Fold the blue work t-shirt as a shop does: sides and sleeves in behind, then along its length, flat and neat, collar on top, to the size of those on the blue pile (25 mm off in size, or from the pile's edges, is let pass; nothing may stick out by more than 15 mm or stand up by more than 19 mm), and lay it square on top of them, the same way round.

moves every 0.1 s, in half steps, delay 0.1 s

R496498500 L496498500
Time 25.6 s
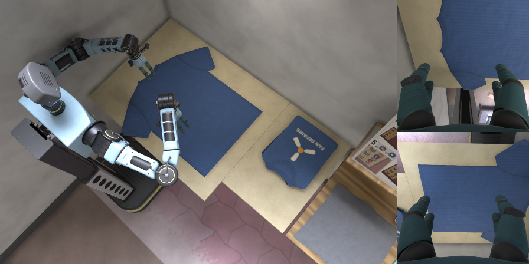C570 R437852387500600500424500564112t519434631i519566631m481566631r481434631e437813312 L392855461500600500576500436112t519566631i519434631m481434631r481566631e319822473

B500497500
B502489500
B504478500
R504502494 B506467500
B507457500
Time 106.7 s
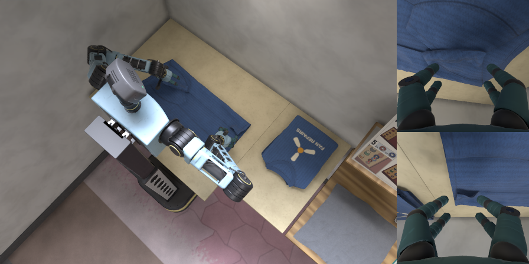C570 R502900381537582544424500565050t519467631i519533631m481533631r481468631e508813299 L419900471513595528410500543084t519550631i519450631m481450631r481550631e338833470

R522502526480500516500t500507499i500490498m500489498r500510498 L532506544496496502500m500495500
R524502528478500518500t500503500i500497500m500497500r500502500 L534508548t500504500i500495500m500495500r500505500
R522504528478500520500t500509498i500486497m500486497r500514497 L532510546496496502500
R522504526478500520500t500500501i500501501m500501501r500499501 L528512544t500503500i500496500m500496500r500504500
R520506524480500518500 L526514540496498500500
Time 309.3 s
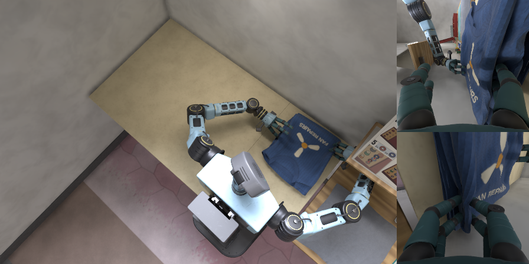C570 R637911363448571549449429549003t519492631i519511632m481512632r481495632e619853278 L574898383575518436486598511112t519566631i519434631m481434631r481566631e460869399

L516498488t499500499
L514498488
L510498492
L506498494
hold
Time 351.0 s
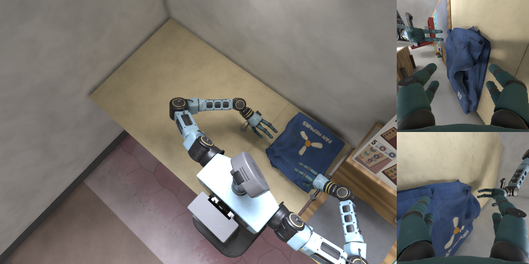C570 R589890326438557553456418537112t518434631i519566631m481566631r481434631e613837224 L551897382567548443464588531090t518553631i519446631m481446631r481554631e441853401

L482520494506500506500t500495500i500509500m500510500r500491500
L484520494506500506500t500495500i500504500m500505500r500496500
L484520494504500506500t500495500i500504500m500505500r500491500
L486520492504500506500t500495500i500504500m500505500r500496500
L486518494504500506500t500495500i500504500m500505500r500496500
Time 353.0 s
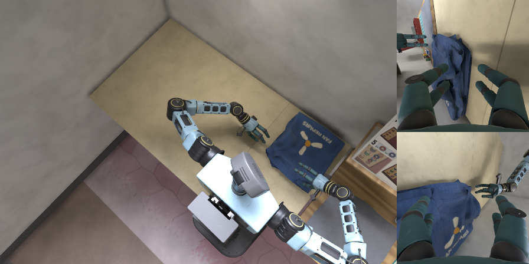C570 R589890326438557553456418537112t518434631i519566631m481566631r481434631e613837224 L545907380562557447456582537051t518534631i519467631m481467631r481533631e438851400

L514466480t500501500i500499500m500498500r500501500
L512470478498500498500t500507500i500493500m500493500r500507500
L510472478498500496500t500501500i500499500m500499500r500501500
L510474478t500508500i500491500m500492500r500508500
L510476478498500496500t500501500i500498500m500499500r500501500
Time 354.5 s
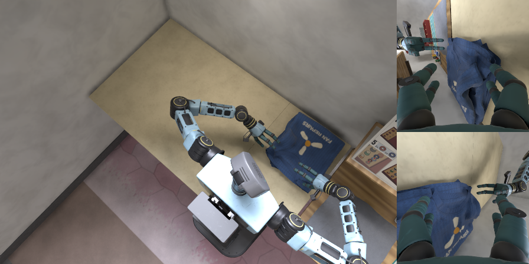C570 R589890326438557553456418537112t518434631i519566631m481566631r481434631e613837224 L553894368565552445460585534096t518557631i519444632m481444631r481556632e442852402

L516490476498500498500t500507500i500492500m500492500r500508500
L516492476498500498500t500503500i500496500m500497500r500503500
L514494480t500504500i500495500m500495500r500505500
L512496482
L510500486m500498500
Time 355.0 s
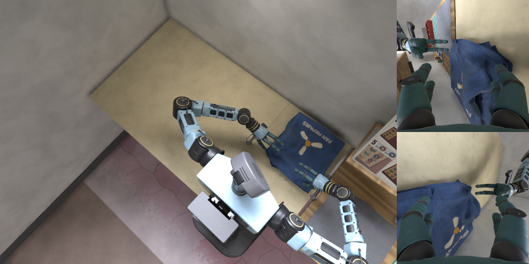C570 R589890326438557553456418537112t518434631i519566631m481566631r481434631e613837224 L557893363566551444461586533112t518565631i519436631m481436631r481564632e445854402

L510506488
L508512490
L508516490
L506520492
L504520492e510506502
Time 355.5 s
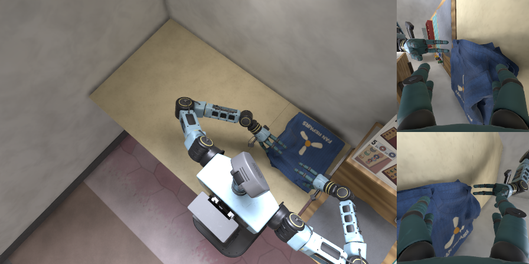C570 R589890326438557553456418537112t518434631i519566631m481566631r481434631e613837224 L559894361566550444462586533112t518566631i519434631m481434631r481567632e448856403

L502520494
L500520494
L498518496
L496514496
L496508496
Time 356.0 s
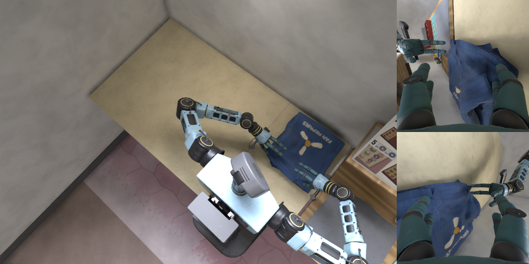C570 R589890326438557553456418537112t518434631i519566631m481566631r481434631e613837224 L560898360566550444462586533112t518566631i519434631m481434631r481567632e449857403

L496504494
L496502492
L494500492
L494500490
L492500490
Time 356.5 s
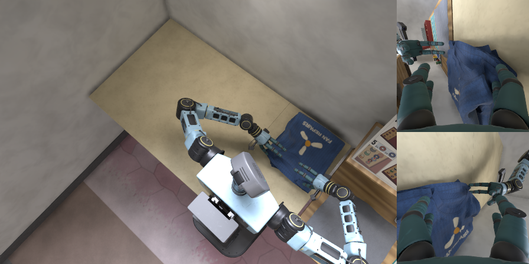C570 R589890326438557553456418537112t518434631i519566631m481566631r481434631e613837224 L559899359566550444462586533112t518566631i519434631m481434631r481567632e449858402

L492500488
L492500488
L490500486
L490500486
L488498484
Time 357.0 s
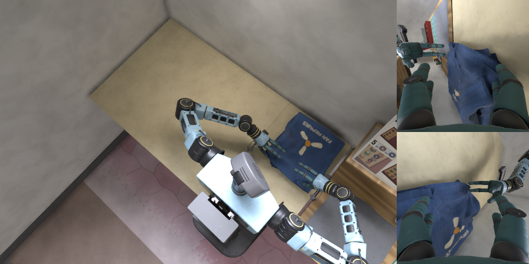C570 R589890326438557553456418537112t518434631i519566631m481566631r481434631e613837224 L558899357566550444462586533112t518566631i519434631m481434631r481567632e448857402

L488498484
L486498482
L486500482
L486500480
L486498480
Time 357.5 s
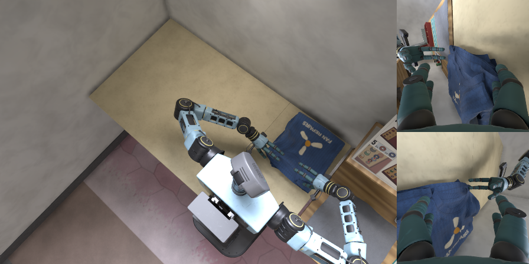C570 R589890326438557553456418537112t518434631i519566631m481566631r481434631e613837224 L556899354566551444462586533112t518566631i519434631m481434631r481567632e447857402

L488498484
hold
L494500494
hold
L498500498
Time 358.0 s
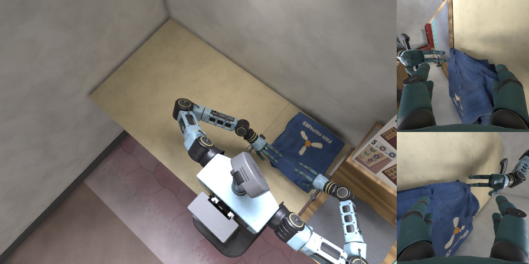C570 R589890326438557553456418537112t518434631i519566631m481566631r481434631e613837224 L554899351566550444462586533112t518566631i519434631m481434631r481567632e445857401

hold
Rt500501500i500499500m500499500r500502500
R502500498498504498500t500504501i500494502m500495502r500505502 L498494500
R508502496496512496500t500508503i500487504m500488504r500512504 L498488500
R512504496494518492500t500506502i500491503m500492503r500508503 L496482502
R514504496492522492500t500514503i500478504m500478504r500522504 L494480502
R512504496492524490500t500499499i500501499m500502499r500498499 L494478502
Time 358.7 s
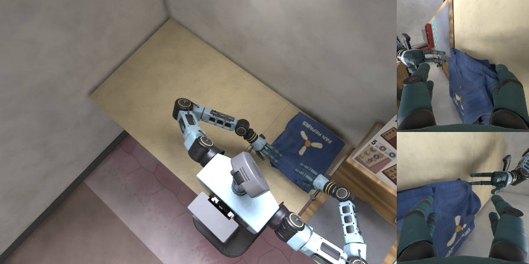C570 R590890326441559555457419541101t518440633i519557633m481558634r481442634e613836223 L554898351566550444462586533112t518566631i519434631m481434631r481567632e445856402

R512504496490526490500t500510502i500484502m500484502r500516502 L494478502i500501500r500499500
R512506496490526490500t500495497i500509496m500509496r500491496 L494480504
R512506496488526492500t500498497i500506496 L492482506t500499500i500501500m500501500
R512506496488526492500t500496497i500509496m500509496r500491496 L490484512498500498500t500497501i500505501m500505501r500495501
R510506498488526492500t500499499i500505498r500496498 L488484516t500491503i500514504m500514504r500486504
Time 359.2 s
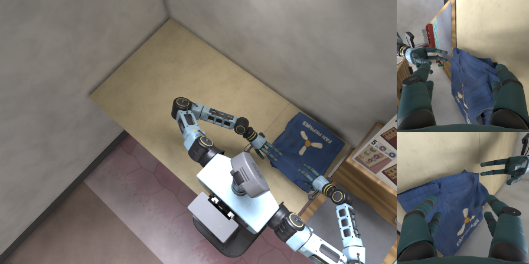C570 R593892325455566560460425553092t518444632i519552633m481553634r481447634e611833220 L553894352566551444462586533112t518566631i519435632m481434631r481566632e444854402

R510506498488526490500t500511502i500485502m500486502r500515502 L486484520t500494502i500509503m500509503r500491503
R508506498486526490500t500504500i500497500m500497499r500503499 L486486526t500482504i500527504m500527504r500473504
R508508498486528492500t500503499i500498499m500498499r500502499 L484488530498500498500t501500500i500501500m500502500r500499500
R508508498486528492500t500498499i500503499 L484490532t500487502i500520501m500521501r500480501
R508508498484528492500t500510501i500485500m500486501r500514501 L486492534t500507496i500487495m500488495r500513495
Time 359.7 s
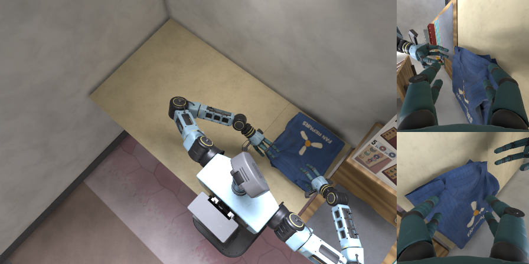C570 R596893325469574560466433566086t518449632i519550632m481552632r481449632e610831219 L551891356566549443462587532082t518552635i519454636m481454636r481546636e440851401

R506508498484528494500t500503500i500497500m500496500r500504500 L488494534498500496500i500489495m500490495r500511495
R504508500484530494500t500503499i500498499m500497499 L490496534t500507496i500487495r500513495
R504508500482530494500t500504499i500495499m500495499r500505499 L492498530t500499499i500501499m500501499r500500499
R504508500482530494500t500515499i500479498m500479498r500521498 L494500528498500496500t500485502i500522501m500522501r500479501
R504510500482530496500t500507500i500491500m500491500r500508500 L496502526t500493501i500510501m500511501r500490501
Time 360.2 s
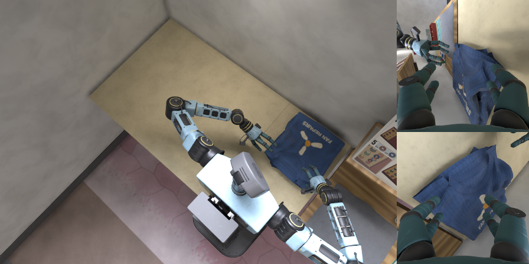C570 R597896325484581556478442578076t518453631i519545631m481547631r481454632e611832220 L549890363567547443464588531096t518557631i519445632m481445631r481556632e437849400

R506510500482532496500t500514499i500481498m500480498r500519498 L498502524t500486501i500521500m500522500r500479500
R506510500480532496500t500499500i500504500m500503500r500497500e520522532 L498504526498500498500t500504498i500491498m500490498r500509498
R504510500480532498500t500496500i500508500m500507500r500493500e520522536 L500504524i500489498r500510498
R504510500478532498500t500497500i500507500m500506500r500494500e522524544 L500504526498500498500t500505498i500490498m500489498r500509498
R502512500478532500500t500498500i500505500m500505500r500495500e522524548 L502504526498500496500t500502500i500494499m500494499r500505499
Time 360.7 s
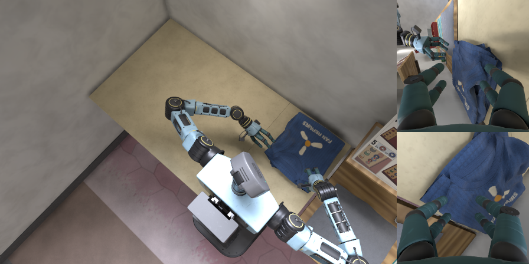C570 R599898325497588547494453588053t518464631i519533631m481533631r481467631e614837225 L548891368568546442465589529077t518549632i519455632m481456632r481545632e437849400

R504512500478532500500t500501500i500499500m500499500r500501500e520530548 L504504526t500499500i500499500m500499500
R504514500476534502500t500503501i500495500m500495500r500505500e521530552 L504506526498500496500t500499500i500500499r500500499
R504514502476534502500t500510499i500485498m500485498r500515498e521530554 L504506526t500499500i500501500m500501500
R502514502476534504500t500506500i500492499m500492499r500508499 L506506526498500498500t500496500i500507500m500508500r500493500
R500514502476534504500t500518496i500474493m500475493r500525493 L508506526498500498500t500485500i500523500m500524499r500477500
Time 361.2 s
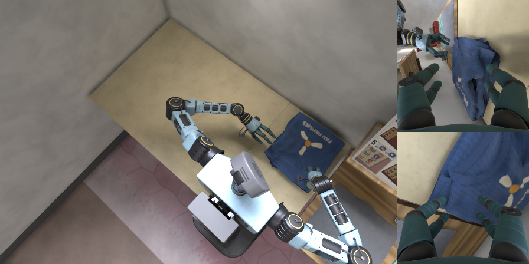C570 R600901325505595532515468593051t518465631i519532631m481533631r481467631e618842234 L549892373568543441467590528082t518549631i519451631m481450631r481549631e437850400

R500514502476534506500t500503500i500498500m500497500r500503500 L510508526498500496500t500494500i500509500m500508500r500490500
R502516502476536506500t500498501i500506502m500505502r500495502 L512508524t500483498i500524497m500523497r500477497
R502512500480528506500t500493502i500513503m500512503r500488503 L508508520498500496500t500506500i500490500m500490500r500510500
R500506500488518504500m500509502 L506504512i500489500m500489500
hold
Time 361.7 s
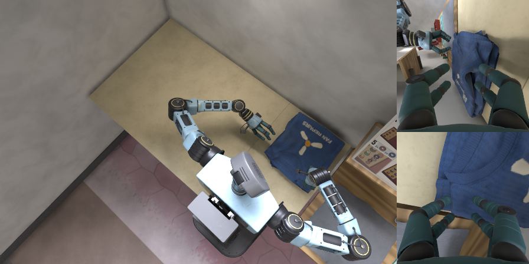C570 R601904325506599515537484591039t519471631i519526631m481526631r481474631e621847244 L551893379569541441469591527049t518535631i519470631m481470631r481530630e440853400

R498500498
hold
hold
hold
hold
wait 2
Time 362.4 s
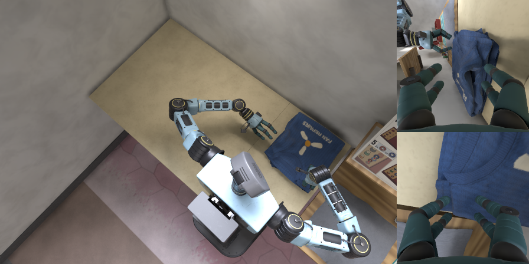C570 R601904325506599513541486590044t519470631i519530631m481530631r481470631e621847245 L552894379569540440469591527074t518545631i519455631m481455631r481545631e440853400

L500500498
hold
hold
L498500498
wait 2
R498500498498500500500 L510500506e512500506
R498502498 L522502514i500501500m500501500
R498504498496500502500 L532504520t500495500i500508500m500508500r500492500
R500506498 L534506520t500498500i500501500m500502500r500498500
R498504498496500502500 L534508518t500492500i500512500m500512500r500488500
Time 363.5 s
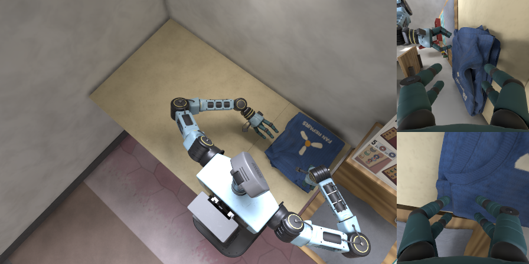C570 R601905325506599512541487590044t519470631i519530631m481530631r481470631e621847246 L555894381569540440470592526073t518545631i519456631m481456631r481544631e443854401

R498504496 L532506514t500500499i500498500m500498500r500501500
R496504496 L532506510t500501500m500498500
R498506498498500502500 L530506508t500502500i500496500m500496500
R498506498 L528506504
R498506498496500502500 L526506500t500499500i500501500m500501500r500499500
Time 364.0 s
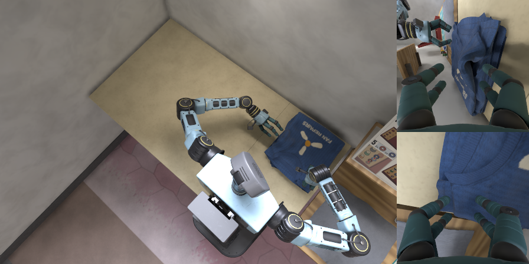C570 R600906325505599510541489591044t519470631i519530631m481530631r481470631e621848246 L561896384569540440469591526068t518542631i519458631m481459631r481541632e450858402

R498506498 L524508496t500495500i500507500m500508500r500492500
R498508498 L522508492t500498500i500501500m500501500r500498500
R498508498498500500500 L522508490t500493499i500511499m500511499r500490499
R498508498 L522508486t501500500i500499500m500498500r500501500
R498508498 L524508484t500501500
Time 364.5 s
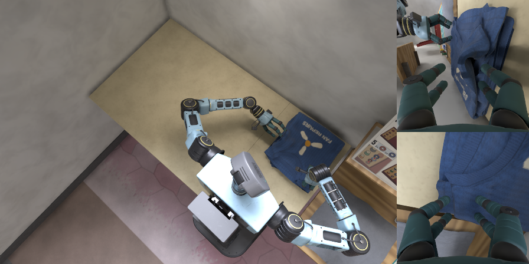C570 R600907325504600508541491591044t519470631i519530631m481530631r481470631e621849247 L566897384569540440469591526060t518539631i519462631m481463631r481537631e454860403

R498508498 L524508484t500502500i500496500m500496500
R498508498498500500500 L524506482r500502500
R500508498 L522504482t500499500i500500499
R500508498 L520502482i500501500
R498510498 L518502482m500501500r500499500
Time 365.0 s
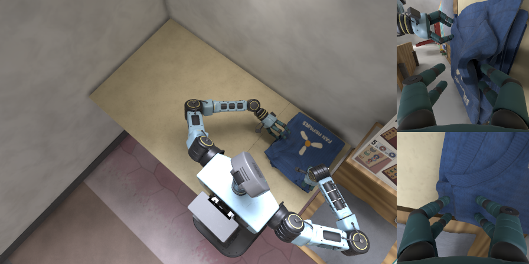C570 R600909324503600507541492591044t518470631i519530631m481530631r481470631e621849248 L571899381569540440469591526061t519539631i519461631m481461631r481538632e458863402

R498510498 L518500482t500499500
R498510498 L516500480i500501500
R498510498 L516500482t500495499i500507499m500507499r500494499e516498504
R498510498500500502500t500503500i500497500m500497500r500503500 L514500482t500497500i500503500m500504500r500497500
Rt500513497i500481496m500481495r500519495 L510498486t500487498i500520496m500520496r500480496
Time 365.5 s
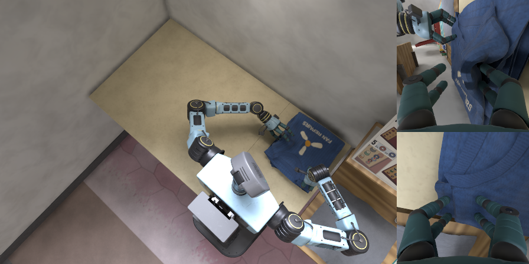C570 R600911324504600506541493591044t518470631i519530631m481530631r481470631e621850248 L575900377569541440469591527057t519537631i519463631m481463631r481537631e462864402

R496504494t500525491i500463485m500463484r500537484 L504500490500500502500t500474493i500537487m500537487r500463487
R494502492t500533484i500453472m500453471r500547471 Lt500466488i500547477m500547477r500453477
R494500490t500527486i500462475m500462475r500537475 Lt500504502i500492502m500492502r500507502
R494500490t500517493i500478487m500473484r500526485 L498502498502500502500i500476509m500478508r500522507
R496500492t500512497i500484493m500480491r500520491 Lt500520506i500471509m500474508r500526507
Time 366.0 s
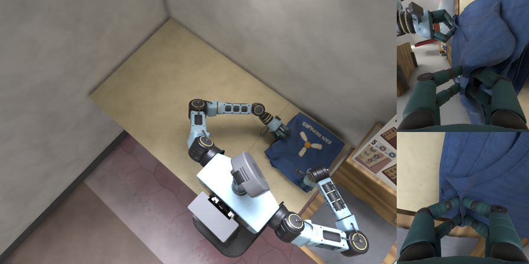C570 R600912323503600507541493591000t518490625i519505624m481508625r481492625e620850247 L576900376569541440469591526002t519513625i519495623m481491624r481509624e463863403

Rt500508499i500489496m500485494r500515494 Lt500509502i500484504m500485503r500515503
Rt500505500i500494499m500490497r500510497 Lt500502501i500495501m500496501r500504501
Rt500503500i500497500m500493498r500506498 Lt500499500i500501500m500501500r500498500
Rt500501501i500499501m500496500r500504500
Ri500500501m500497500r500503500
Ri500501501m500498500r500502500
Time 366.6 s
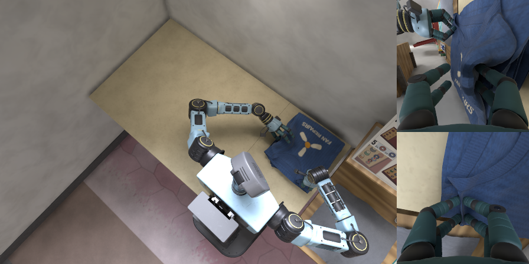C570 R599912323503600506541493591002t518490629i519507628m481509629r481492628e620850246 L576900376569542441468591527043t519529631i519471631m481470632r481529631e463863403

Rt500500501i500502502m500499501r500501501
Rr500500501
Rt500499501i500502502m500500501r500499501
Ri500502501
Rt500504499i500495498m500494498r500506498 Lt500498499i500504499m500504499r500496499
Rt500515493i500480489m500479488r500521489 L498500498502500500500t500484496i500524493m500524493r500476493
Rt500524486i500466476m500466475r500534476 L496502496502500502500t500472489i500541481m500541481r500460481
Rt500527482i500462469m500461467r500539468 L496504496t500467485i500546472m500546472r500455473
L496504498502500504500t500474487i500535476m500535476r500466477
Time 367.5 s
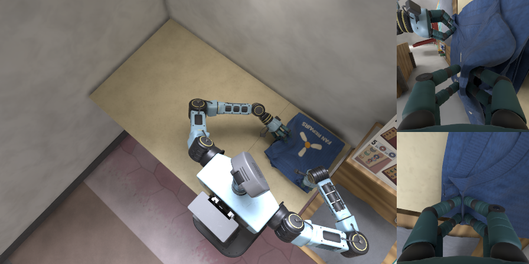C570 R599912323503600506541493591000t519492629i519507629m481508629r481492629e620850246 L576900375569543441467590528001t519511626i519494624m481492625r481508625e463863403

L496504498t500480491i500527482m500529481r500471481
L496502498504500502500t500479490i500528481m500530479r500470480
L496502498t500478489i500530479m500532478r500468478
L496502498502500502500t500478488i500531478m500532477r500467477
L496502498502500502500t500477487i500531477m500533476r500467476
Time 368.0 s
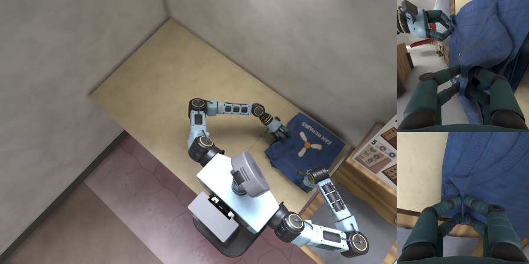C570 R599912323503600506541493591000t519492629i519507629m481508629r481492629e620850246 L576901375568545442466589529000t519510627i519494626m481492627r481508626e463862403

L496502498i500532476m500534474r500466475
L496502498502500502500t500476486m500534474
hold
hold
L498500498r500466474
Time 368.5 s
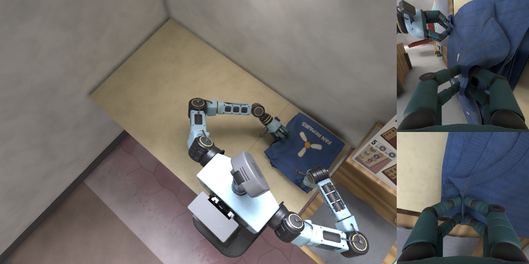C570 R599912323503600506541493591000t519492629i519507629m481508629r481492629e620850246 L575902375567546442465589530000t519510627i519494626m481492627r481508627e463862404

hold
L498500498
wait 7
R498494498 L496492498
R498488498 L494486498
R496482498 L492482498
R496480498 L490480496
R494480498 L490480496
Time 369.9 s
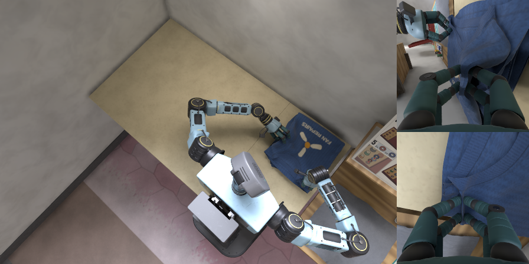C570 R599911323503600506541493591000t519492629i519507629m481508629r481492629e620850246 L575901375567546442465589530000t519510628i519494626m481492627r481508627e462861404

R494482496 L490482496
R494484496 L490484496
R494486496 L488486496
R494488496 L488488494
R492490494 L488490494
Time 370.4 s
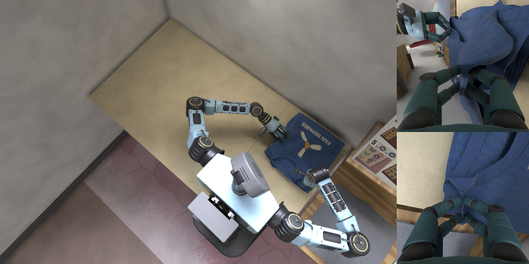C570 R598908322503600506541493591000t519492629i519507629m481508629r481492629e621849246 L573897374567547443465589530000t519510628i519494626m481492627r481508627e460859404

R492492494 L488492494
R492494494 L486496494
R492494494 L486498494
R490496492 L484500494
R488496490 L484500494
